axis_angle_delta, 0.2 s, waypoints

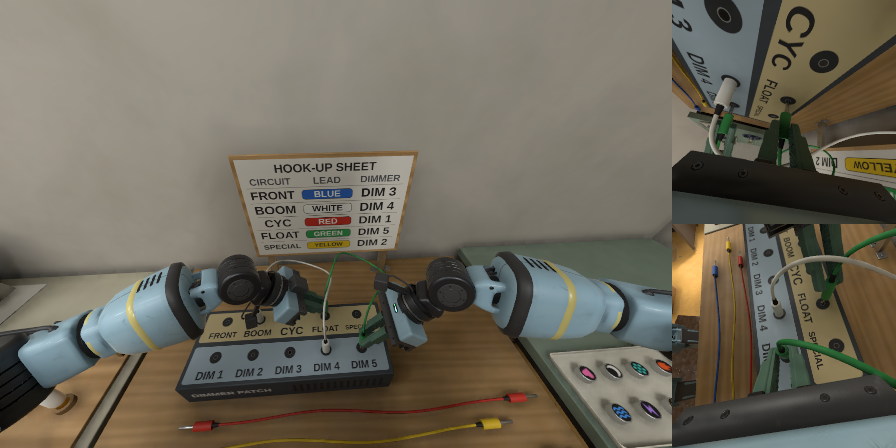R 392 -91 123, 0 62 -79, 100 -1 0, 15. L 474 3 126, 14 -70 -70, 98 19 0, 15. Base. Camera 161 -7 599, 80 -7 -60, -8 -100 0

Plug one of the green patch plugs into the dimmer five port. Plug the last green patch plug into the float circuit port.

right position: 0.0 -0.1 0.0; rotation: -0.95 -0.31 -0.01 0.2; gripper: 0.0
left position: 0.0 0.0 0.0; rotation: 0.91 -0.22 -0.35 0.4; gripper: 0.0
base: -0.1 0.0 0.0
